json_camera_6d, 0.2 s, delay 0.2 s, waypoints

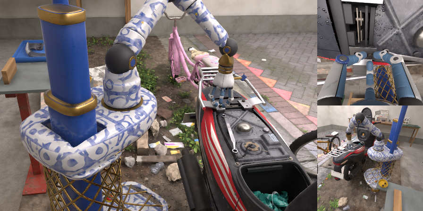R 268 -10 1363, -3 87 49, -29 46 -84, 20, tips 0 -18 146, 15 9 146, -16 8 146. Base. Camera 705, 3 -87 -49
{"arm": {"position": [0.268, -0.010, 1.363], "rotation": [0.957, 0.168, -0.235, -0.287, 0.456, -0.842], "gripper": 0.020, "thumb": [0.000, -0.018, 0.146], "index": [0.015, 0.009, 0.146], "middle": [-0.016, 0.008, 0.146]}, "base": [0.000, 0.000, 0.000]}

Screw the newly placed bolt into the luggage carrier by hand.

{"arm": {"position": [0.269, -0.011, 1.362], "rotation": [0.772, -0.284, 0.569, 0.635, 0.395, -0.664], "gripper": 0.020, "thumb": [0.000, -0.017, 0.146], "index": [0.015, 0.008, 0.146], "middle": [-0.016, 0.008, 0.146]}, "base": [0.000, 0.000, 0.000]}
